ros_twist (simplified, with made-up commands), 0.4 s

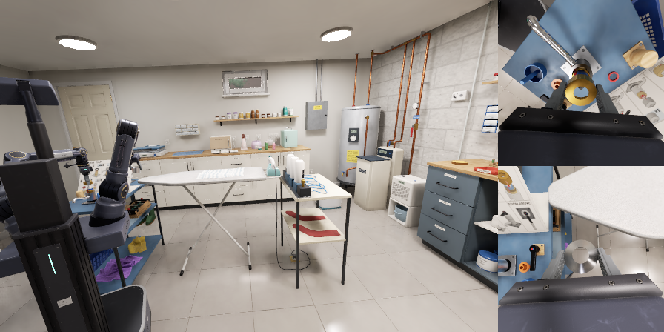R 460 -281 235, 49 -17 -86, -33 -94 0, 57. L 568 52 155, 0 -1 -100, 93 36 0, 51. Base. Camera -1174 -454 543, 88 -41 -23, -43 -90 -5

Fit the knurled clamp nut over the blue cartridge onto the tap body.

right_twist: {linear: {x: 0.000, y: 0.000, z: 0.000}, angular: {x: 0.00, y: 0.00, z: 0.00}}
right_gripper: {position: 0.052}
left_twist: {linear: {x: 0.002, y: 0.000, z: -0.073}, angular: {x: 0.00, y: 0.00, z: 0.00}}
left_gripper: {position: 0.045}
cmd_vel: {linear: {x: 0.000, y: 0.000}, angular: {z: 0.000}}
